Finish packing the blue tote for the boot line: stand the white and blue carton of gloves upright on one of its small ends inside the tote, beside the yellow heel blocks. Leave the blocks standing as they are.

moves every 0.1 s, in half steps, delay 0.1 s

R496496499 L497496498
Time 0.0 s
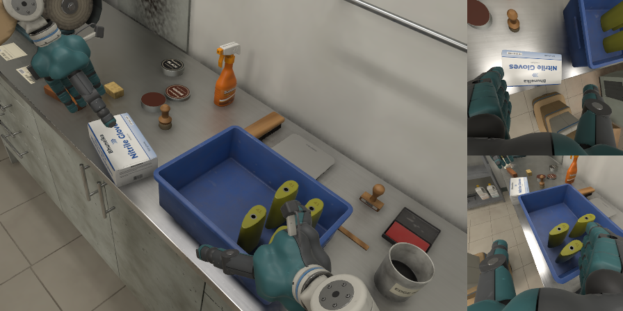C543 R529646348471559576593498537156t500404681i543593684m514593684r486593684l457593684e487621242 L433648437543590495553470421157t500597680i543407683m514407683r486407683l457407683e346622391

L501498498504506501500
L508502499512514504500
L518506499521524509500
L526510499529534512500
L528510499532538514500
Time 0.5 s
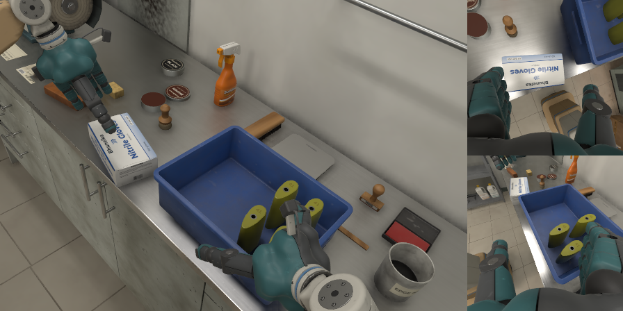C543 R529646348471559576593498537156t500404681i543593684m514593684r486593684l457593684e487621243 L437650437538593501540485410157t500597680i543407683m514407683r486407683l457407683e353622388

L528510499531538516500
L527510498531538516500
L524508498529538518500
L524508498528540519500
L525508497526540522500
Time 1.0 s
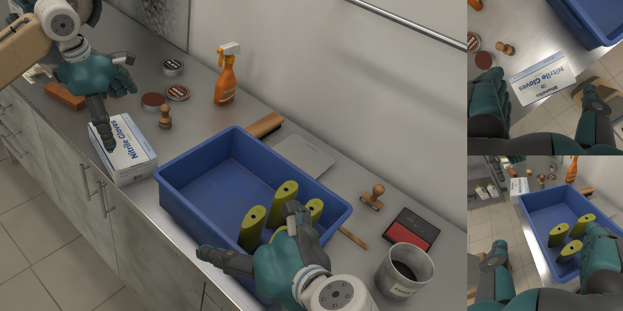C543 R529646348471559576593498537156t500404681i543593684m514593684r486593684l457593684e487621242 L444653438525596515504515401157t500597680i543407683m514407683r486407683l457407683e366623381

L524510495523540525500
L520508493522538527500
L517508491518538529500
L516508489514538531500
L514508488511538531500
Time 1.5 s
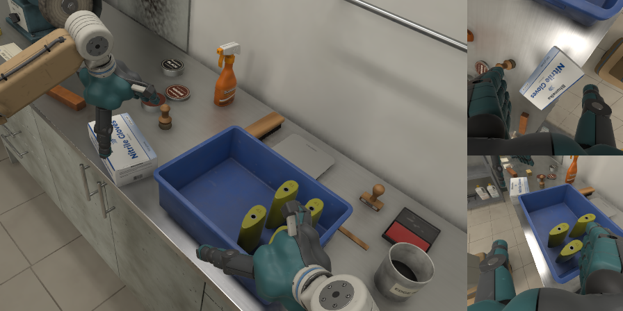C543 R529646348471559576593498537156t500404681i543593684m514593684r486593684l457593684e487621242 L450657436508596526462527411157t500597680i543407683m514407683r486407683l457407683e380619374

L512508484509538534500
L511508483506538535500
L509506482502538534500
L505504486501536531500
L501502488501532528500
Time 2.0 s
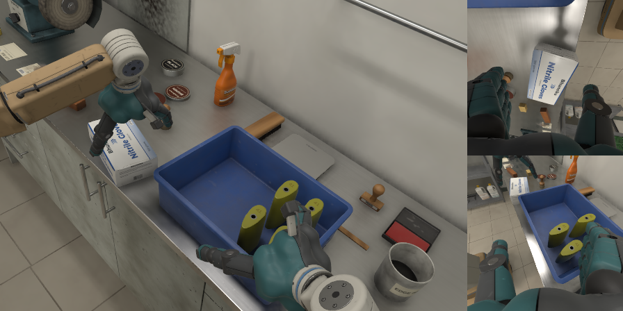C543 R529646348471559576593498537156t500404681i543593684m514593684r486593684l457593684e486621242 L454659433489595530430514430157t500597680i543407683m514407683r486407683l457407683e390613370

L500502490500526523500
L498500493499522517500
L495498496500514510500
L494496498499506504500
hold
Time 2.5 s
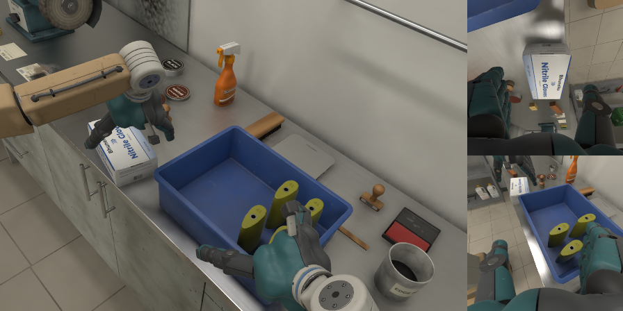C543 R529646348471559576593498537156t500404681i543593684m514593684r486593684l457593684e486621242 L454660431479592533416500446157t500597680i543407683m514407683r486407683l457407683e396607368

hold
L494500498
L490520503
L486542509
L479562517
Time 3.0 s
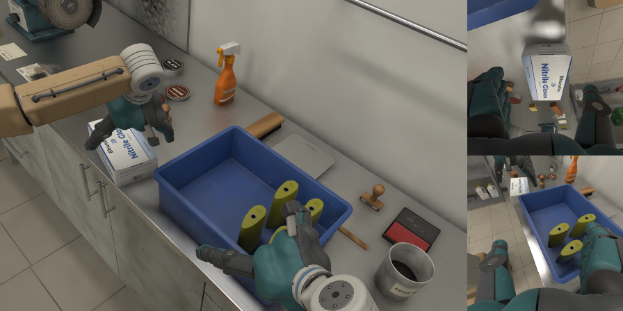C543 R529646348471559576593498537156t500404681i543593684m514593684r486593684l457593684e486621242 L454665433479592533416500446157t500597680i543407683m514407683r486407683l457407683e395608369

L478568519t500497500i500503500m500503500r500503500l500503500
L479562514t500491500i500509500m500509500r500509500l500509500
L481548511t500488500i500512500m500512500r500512500l500512500
L485534506i500507500m500507500r500507500l500507500
L488520503t500495501i500501500m500501500r500501500l500501500
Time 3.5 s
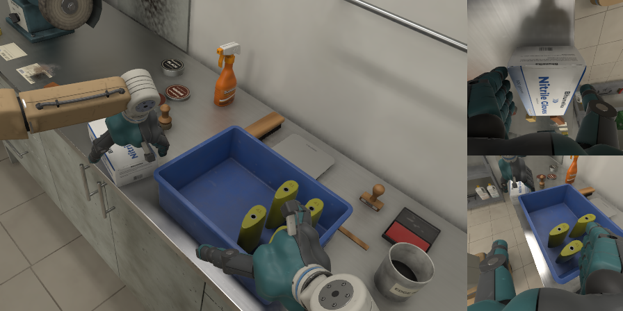C543 R529646348471559576593498537156t500404681i543593684m514593684r486593684l457593684e486621242 L450681437478592532416499445143t500586681i543417684m514417684r486417684l457417684e395606370

L490506500t500500499i500501500m500501500r500501500l500501500
Lt500500499i500501500m500501500r500501500l500501500
Lt500491502i500505501m500505501r500505501l500505501
Lt500499500i500501500m500501500r500501500l500501500
Lt500496501i500501500m500501500r500501500l500501500
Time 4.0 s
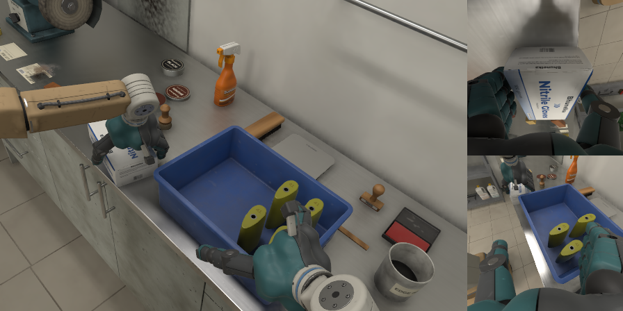C543 R529646348471559576593498537156t500404681i543593684m514593684r486593684l457593684e486621242 L450683438479592533416500446138t500583681i543419684m514419684r486419684l457419684e395605371

Lt500489502i500504501m500504501r500504501l500504501
Lt500481503i500507501m500507501r500507501l500507501
Lt500488502i500504501m500504501r500504501l500504501
Lt500489502i500503501m500503501r500503501l500503501
Li500502501m500502501
Lt500490500i500506500m500506500r500506500l500506500
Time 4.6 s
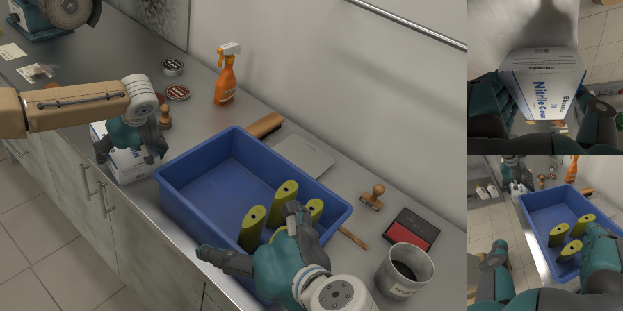C543 R529646348471559576593498537156t500404681i543593684m514593684r486593684l457593684e486621242 L450683438479592533416500446122t500571683i543424685m514424685r486424685l457424685e395606371

L491486496501496498500
L491470496502492497500
L498446496503486492500t500489500i500506500m500506500r500505500l500505500
L506426499506480489500t500488500i500507500m500506500r500506500l500506500
L520406503508476483500m500506500r500506500l500506500
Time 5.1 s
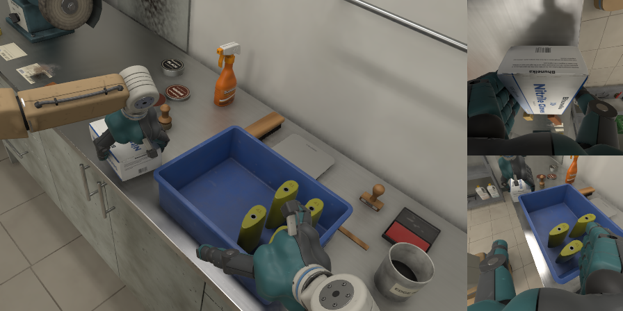C543 R529646348471559575593498537156t500404681i543593684m514593684r486593684l457593684e486621242 L452674438480592533422506437117t500570682i543427684m514427684r486427684l457427684e394607371

L532394504510474477500t500487500i500507500m500507500r500506500l500507500
L543390503509474472500
L550394498507474468500t500486500i500507500m500507500r500507500l500507500
L556400490506476466500
L563406480504478462500
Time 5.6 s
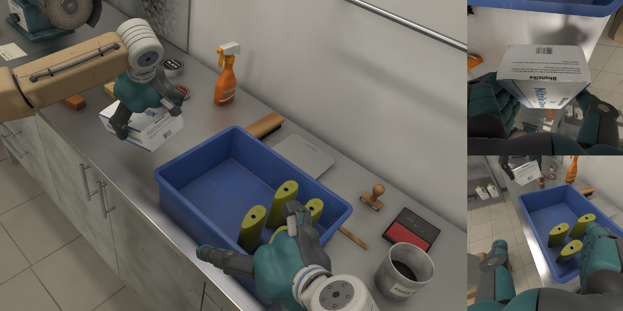C543 R529646348471559576593498537156t500404681i543593684m514593684r486593684l457593684e486621242 L465648438497593536444529422115t500570682i543429684m514429684r486429684l457429684e396602373

L569414470499480462500
L574420463498480460500
L577426458496482459500
L576432453492484458500
L578436451490486457500
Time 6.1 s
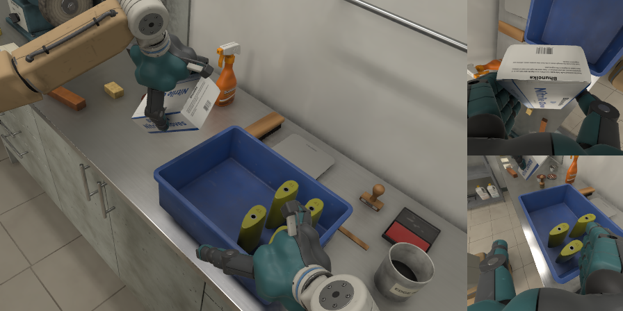C543 R529646348471559576593498537156t500404681i543593684m514593684r486593684l457593684e486621242 L487628429524591535473541413115t500570681i543430684m514430684r486429684l457430684e400597371

L576442453488486456500
L576458453487486455500
L578476454485488453500
L568494461484492458500
L550504471487494465500
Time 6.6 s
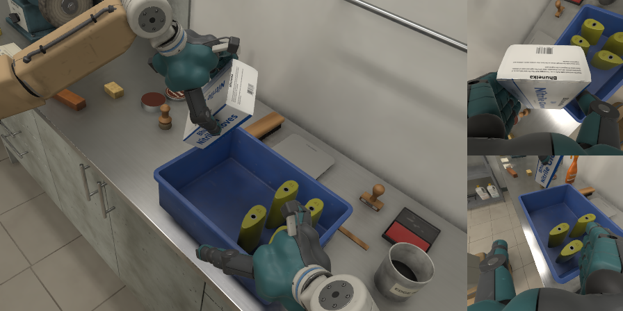C543 R529646348471559576593498537156t500404681i543593684m514593684r486593684l457593684e486621242 L510620417554579529500534406115t500570681i543430684m514430684r486429684l457430684e402598366

L527506481491496476500
L507502490
hold
hold
hold
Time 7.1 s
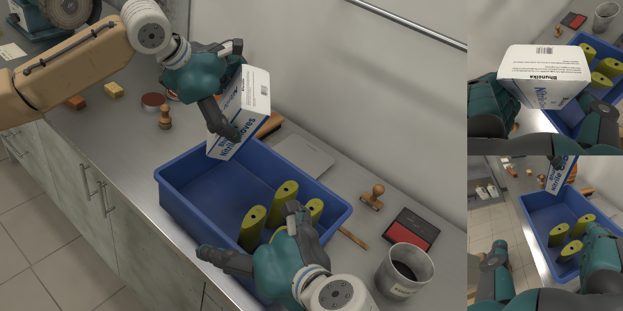C543 R529646348471559576593498537156t500404681i543593684m514593684r486593684l457593684e486621242 L514621415562574527506530405115t500570681i543430684m514430684r486429684l457430684e401602365

L499506492497504498500
L505516484494508495500
L508530476492512491500
L510538470489514489500
L506556469484518488500
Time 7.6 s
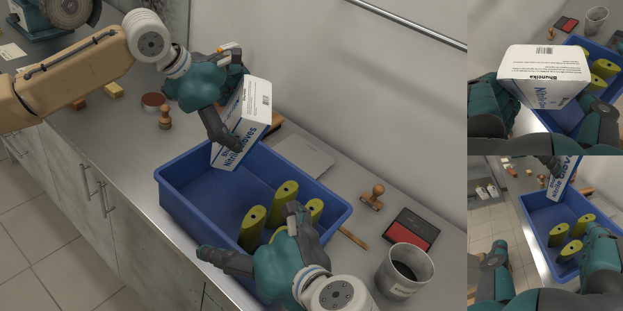C543 R529646348471559576593498537156t500404681i543593684m514593684r486593684l457593684e486621242 L517628410567572517499523403115t500570681i543429684m514429684r486429684l457430684e400605364

L499570474483522487500
L492580481478522486500
L487580485478518486500
L486568482480514487500
L489556479481510488500
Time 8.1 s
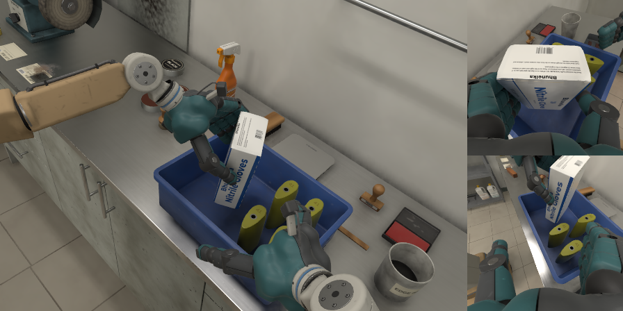C543 R529646348471559576593498537156t500404681i543593684m514593684r486593684l457593684e486621242 L518650404576565491484506402115t500570681i543429684m514429684r486429684l457429684e394610367

L492540481486508489500
L491532486492504491500
L492514491496502495500
hold
L492490497
